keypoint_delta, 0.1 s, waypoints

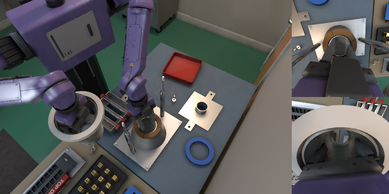R -249 589 282, 0 100 0, 34 -1 94, 88. L -37 705 336, 17 96 -23, -81 0 -58, 44. Base. Camera 823, -5 84 54, 100 6 0

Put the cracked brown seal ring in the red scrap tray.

R500498502498500493500501506 L501509500477499482523499515 B500500500
